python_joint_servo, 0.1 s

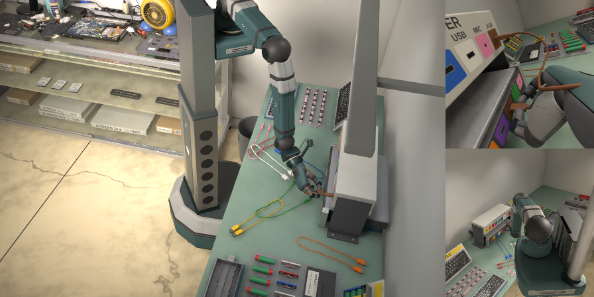R joints 82 89 78 -52 71, 184 -657 56, 65 -56 -52, -66 -75 -2, 1, tips 15 36 105, 18 57 111, 6 45 62. Torso joints 858. Base. Camera -495 -1496 1255, 24 68 -69, 95 -33 0
arm.servo_j([1.438, 1.550, 1.366, -0.907, 1.239])
arm.gripper.move(0.001)
arm.move_thumb(0.015, 0.036, 0.105)
arm.move_index(0.018, 0.057, 0.111)
arm.move_middle(0.006, 0.045, 0.062)
torso.move(0.858)
base.move(0.000, 0.000, 0.000)

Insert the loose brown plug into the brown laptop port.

arm.servo_j([1.433, 1.552, 1.356, -0.901, 1.238])
arm.gripper.move(0.000)
arm.move_thumb(0.021, 0.058, 0.090)
arm.move_index(0.025, 0.030, 0.089)
arm.move_middle(0.007, 0.045, 0.063)
